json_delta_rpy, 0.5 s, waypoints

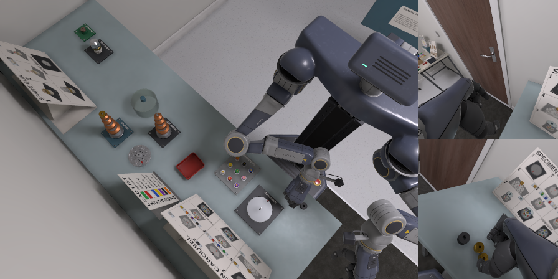R 289 91 41, -1 -1 -100, 97 24 -1, 30, tips 16 16 124, 15 78 126, 7 44 74, -10 40 66, -21 39 59. L 443 292 325, 29 -19 -94, -54 -84 0, 32, tips 16 -14 124, 15 -79 125, 6 -43 74, -10 -40 66, -21 -39 59. Base. Camera 671 -17 1300, -23 -24 -94, -71 70 0

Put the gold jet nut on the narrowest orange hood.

{"right": {"position": {"x": 3.6, "y": 7.8, "z": 0.0}, "rotation": {"roll": 0.3, "pitch": -0.1, "yaw": -3.0}, "grip": 0.31, "thumb": {"thumb_x": 0.4, "thumb_y": 0.2, "thumb_z": 0.0}, "index": {"index_x": -0.1, "index_y": 0.2, "index_z": 0.0}, "middle": {"middle_x": 0.0, "middle_y": 0.0, "middle_z": -0.8}, "ring": {"ring_x": 0.0, "ring_y": 0.0, "ring_z": 0.1}, "little": {"little_x": 0.2, "little_y": 0.0, "little_z": -0.3}}, "left": {"thumb": {"thumb_x": 0.1, "thumb_y": -0.1, "thumb_z": 0.0}, "index": {"index_x": -0.1, "index_y": -0.1, "index_z": 0.0}, "middle": {"middle_x": 0.1, "middle_y": 0.2, "middle_z": -0.6}, "ring": {"ring_x": -0.1, "ring_y": 0.0, "ring_z": -0.2}, "little": {"little_x": 0.6, "little_y": -0.4, "little_z": 0.0}}}
